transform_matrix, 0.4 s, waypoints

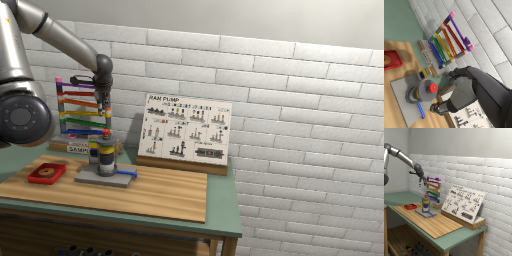R 429 -335 325, 1 0 -100, 99 -13 1, 66, tips 13 0 104, 20 78 105, 5 79 105, -8 34 55. Base. Camera -521 -266 611, 85 -40 -34, -40 -91 9
matrix: 0.131 0.991 0.008 0.429 0.991 -0.131 0.000 -0.335 0.001 0.008 -1.000 0.325; gripper: 0.066; thumb: 0.013 0.000 0.104; index: 0.020 0.078 0.105; middle: 0.005 0.079 0.105; ring: -0.008 0.034 0.055
base: 0.000 0.000 0.000

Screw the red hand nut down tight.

matrix: 0.105 0.994 0.008 0.416 0.994 -0.105 0.001 -0.328 0.002 0.008 -1.000 0.341
